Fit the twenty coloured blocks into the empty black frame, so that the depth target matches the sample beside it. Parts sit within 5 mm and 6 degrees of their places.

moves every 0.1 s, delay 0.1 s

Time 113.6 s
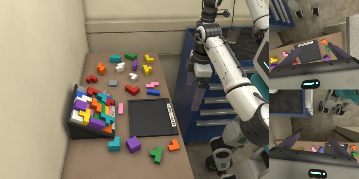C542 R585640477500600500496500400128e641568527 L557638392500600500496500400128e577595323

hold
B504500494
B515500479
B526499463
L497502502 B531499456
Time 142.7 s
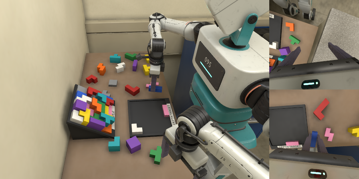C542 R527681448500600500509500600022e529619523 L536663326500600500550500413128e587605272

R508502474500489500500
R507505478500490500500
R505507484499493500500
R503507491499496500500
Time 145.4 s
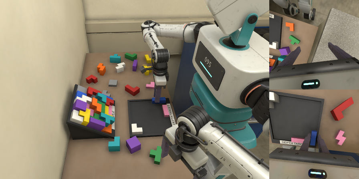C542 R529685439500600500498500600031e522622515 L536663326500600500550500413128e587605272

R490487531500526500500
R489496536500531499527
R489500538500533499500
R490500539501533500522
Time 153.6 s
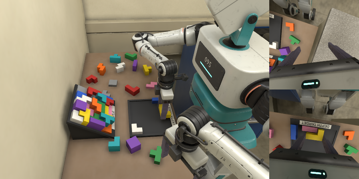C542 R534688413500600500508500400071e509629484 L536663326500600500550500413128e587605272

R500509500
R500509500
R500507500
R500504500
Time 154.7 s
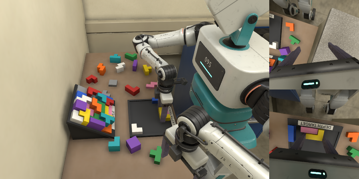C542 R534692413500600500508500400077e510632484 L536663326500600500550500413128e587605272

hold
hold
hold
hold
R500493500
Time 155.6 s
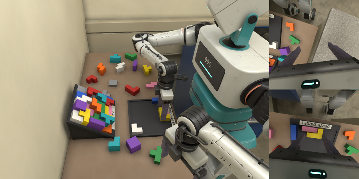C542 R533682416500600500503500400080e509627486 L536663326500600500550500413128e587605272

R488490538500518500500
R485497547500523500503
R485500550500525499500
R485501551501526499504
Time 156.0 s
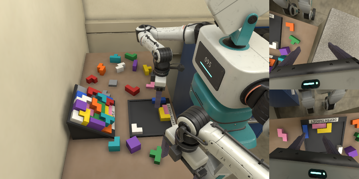C542 R527680435500600499471499404080e519624509 L536663326500600500550500413128e587605272

R484501552501526500500
R484500552501526500500
R484500552501526500500
R484500552501526500500
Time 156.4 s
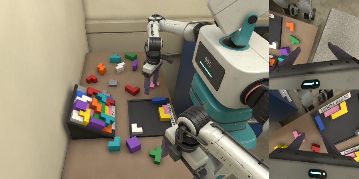C542 R521680455500600500439500421084e539618531 L536663326500600500550500413128e587605272

R484500552500525500500
R484500552500525500503
R484500552501526500500
R484500552501526501500
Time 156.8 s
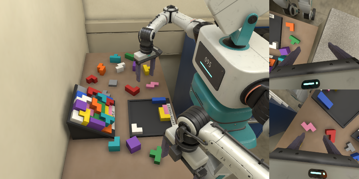C542 R514680479501600499413500451084e559611541 L536663326500600500550500413128e587605272

R484500552501526501500
R484500552501526500500
R484500552500525500500
R484500552500525500500
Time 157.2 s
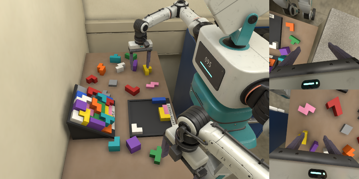C542 R506680502500600500401500489087e570606544 L536663326500600500550500413128e587605272

R484500552501526500500
R483500552501526500500
R484500552501526501500
R485500549501524501500
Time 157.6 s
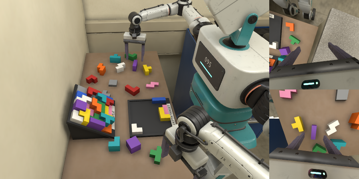C542 R499680525501600499404501529087e571605544 L536663326500600500550500413128e587605272

R486500543501521500500
R489502533501517500500
R493503521501511501500
R496502512501505501500
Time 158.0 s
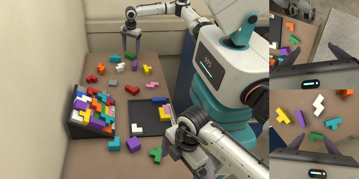C542 R494680543500600499417501556087e569606544 L536663326500600500550500413128e587605272

R498501504501502500500
R499501500
hold
hold
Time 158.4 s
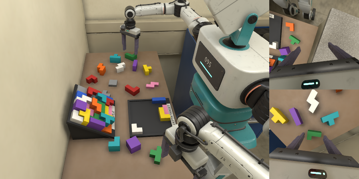C542 R493681545500600500419500559087e568607543 L536663326500600500550500413128e587605272

R500507500
R499515500
R499519500
R500520500
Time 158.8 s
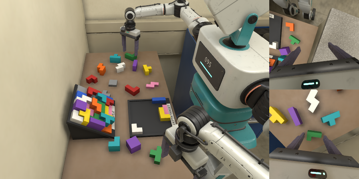C542 R493685544500600500419500559087e567607543 L536663326500600500550500413128e587605272

R501516500
R500510500
hold
hold
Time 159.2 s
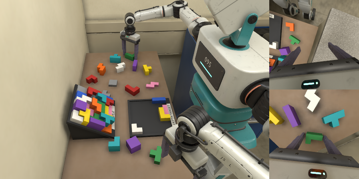C542 R493691544500600500419500559087e566608543 L536663326500600500550500413128e587605272

R500500500500500500476
hold
hold
hold
hold
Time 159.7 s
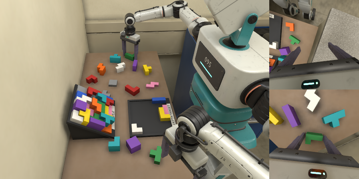C542 R493691544500600500419500559071e566608543 L536663326500600500550500413128e587605272

hold
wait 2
R500488500500499500500
R501475498500498500500
R503465489500494500500
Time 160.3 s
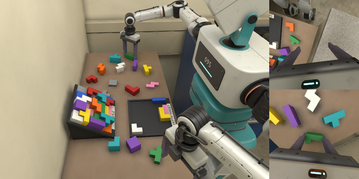C542 R493688544500600500418500558071e567607543 L536663326500600500550500413128e587605272

R506461477500489500500
R510467464500483500500
R512478454500478499500
R513489449500475499500
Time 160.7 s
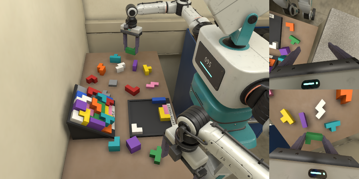C542 R497672529499600501406499535071e571605544 L536663326500600500550500413128e587605272

R513497448499474499500
R514501449499475499500
R514501448499475499500
R513500448499474499500
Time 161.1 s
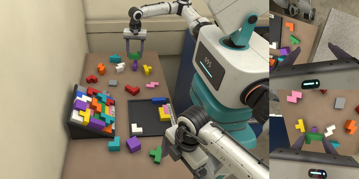C542 R502671509500600501400500502071e568606544 L536663326500600500550500413128e587605272

R513500449499474499500
R513500448499475500500
R514500448499475500500
R514500449499475499500e465513488
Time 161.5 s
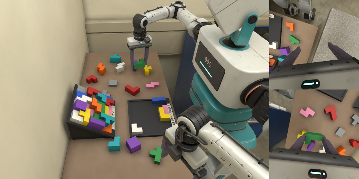C542 R508671486499600501407500462071e557612541 L536663326500600500550500413128e587605272

R513500449500475499500e459514482
R513500449500475500500
R514501449499475500500
R513501449499475499500
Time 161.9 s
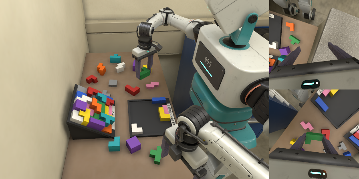C542 R515671463500600501429500430071e538619530 L536663326500600500550500413128e587605272

R513500449499475499500e455511459
R513500449499475500500e458501457
R514499449499475500500e461492454
R514499449499475500500e465490451
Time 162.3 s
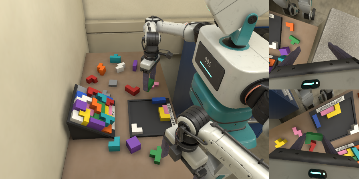C542 R521671441500600500461500408071e519620511 L536663326500600500550500413128e587605272

R513501449499475500500e470489449
R511507454499478500500e477489454
R510513461499481500500
R507514473499487500500
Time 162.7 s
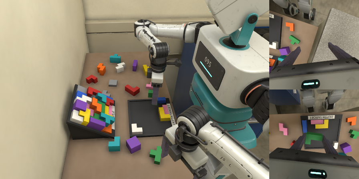C542 R526674419500600501497501400071e508617489 L536663326500600500550500413128e587605272

R505512484499492500500
R502508493
R501504498
hold
